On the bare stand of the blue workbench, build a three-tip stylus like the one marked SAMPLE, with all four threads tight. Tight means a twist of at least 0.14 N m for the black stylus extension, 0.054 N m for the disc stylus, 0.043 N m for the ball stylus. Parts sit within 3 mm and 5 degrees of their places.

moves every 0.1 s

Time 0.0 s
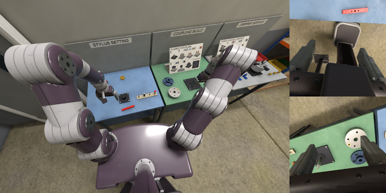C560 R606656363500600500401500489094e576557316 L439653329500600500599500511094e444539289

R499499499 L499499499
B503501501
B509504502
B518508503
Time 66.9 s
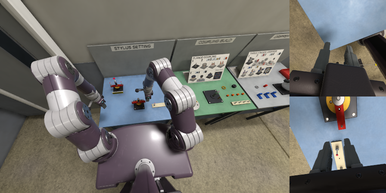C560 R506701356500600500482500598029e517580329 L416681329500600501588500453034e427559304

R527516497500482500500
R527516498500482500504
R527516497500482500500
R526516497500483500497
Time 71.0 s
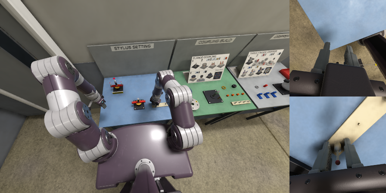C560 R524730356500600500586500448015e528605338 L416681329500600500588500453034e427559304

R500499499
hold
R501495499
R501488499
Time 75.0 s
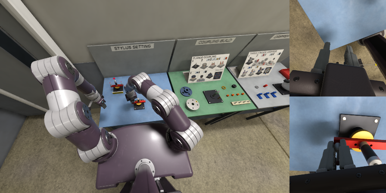C560 R469712356500600500594500535013e496598324 L416681329500600501588500453034e427559304

R501505499500512500500
R501503500
R501502499501502500500
hold
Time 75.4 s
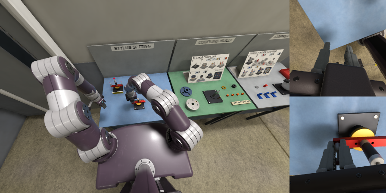C560 R469713356500600501596500527013e496599324 L416682329500600501588500453034e427559304

R501502499500500500500
hold
hold
R501502499500522500500
R501502499500545500500
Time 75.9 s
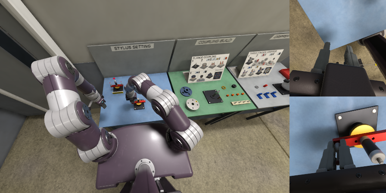C560 R469712356500600500600500503013e496599324 L416682329500600501588500453034e427559304

R501502499500552500500
R501502499500552500500
R500502499501552500500
R500502499501553500500
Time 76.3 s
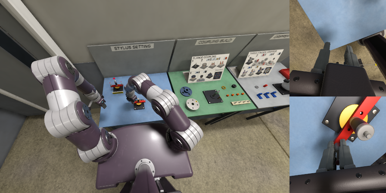C560 R469713356500600501572500430013e495599324 L416681329500600501588500453034e426559304

R500501499500552500500
R500501499500552500500
R500501499501552500500
R500501499501553500500
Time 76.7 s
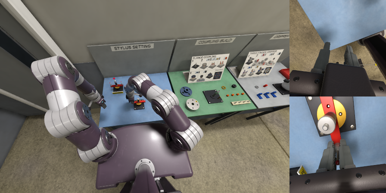C560 R469713356500600500499501400013e495599324 L416681329500600500588500453034e427559304

R500501499500553500500
R500501499500552501500
R500501499501553500500
R500501500501553500500
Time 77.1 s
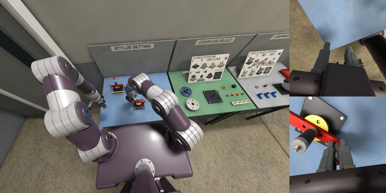C560 R469713356501600500428501431013e496599324 L416681329500600501588500453034e427559304

R500501500501553501500
R500501500501553501500
R500501500501553500500
R500501500500553500500
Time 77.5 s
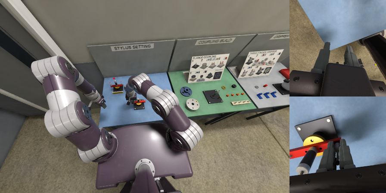C560 R469713356500600500400500506013e496600324 L416681329500600501588500453034e427559304

R500501500501553500500
R501501500501552500500
R501501500501552500500
R501501500501552500500
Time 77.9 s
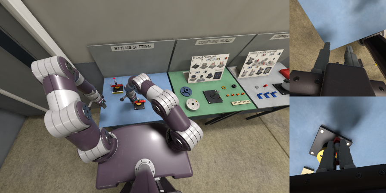C560 R469713356500600500435500576013e496600324 L416682329500600501588500453034e427559304

R501501500501552500500
R501501499501552500500
R501501499501552500500
R501501499501553500500
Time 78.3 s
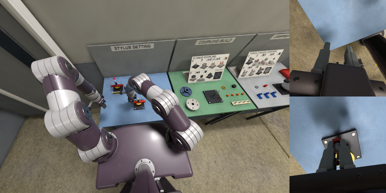C560 R469713356500600500509500600013e496600324 L416682329500600500588500453034e427559304

R501501499501553500500
R501501499501549500515
R501501499500531500509
R501500500500507500500
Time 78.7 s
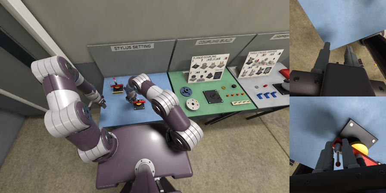C560 R469713355500600500561500579022e496600324 L416681329500600500588500453034e427559304

R501498500500478500500
R501498499500456500500
R501499498500447500500
R501499498500445501500
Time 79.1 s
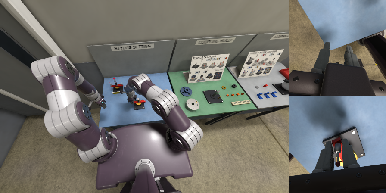C560 R469713355500600500501500600022e496600324 L416681329500600500588500453034e427559304

R501499499500445501500
R501499500500446500500
R501499500500446500500
R501499499499446500500
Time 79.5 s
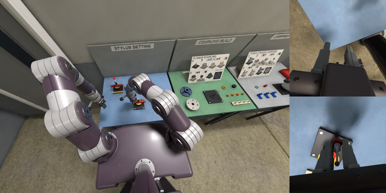C560 R469713356500600500426500567022e496600323 L416682329500600500588500453034e427559304

R502499499499446500500
R501499499500446500500
R501499499500446500500
R501499499500446500500
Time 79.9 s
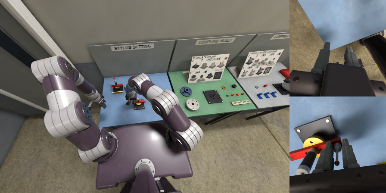C560 R469713356500600500401500490022e496600323 L416681329500600500588500453034e427559304

R501499499500446500500
R501499499499445500500
R501499499499446500500
R502499499500446500500
